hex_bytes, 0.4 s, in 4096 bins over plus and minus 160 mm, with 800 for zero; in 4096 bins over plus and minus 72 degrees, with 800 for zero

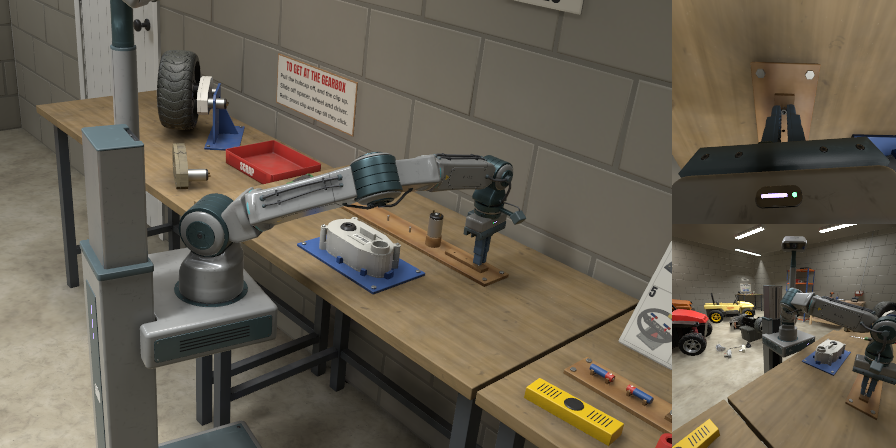R 411 850 1689, 0 100 0, -69 1 -72, 8. Base. Camera 888, 3 42 91, 100 -7 0

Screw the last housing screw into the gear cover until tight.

7EB80E6577FF7FF7F3FF3800800800
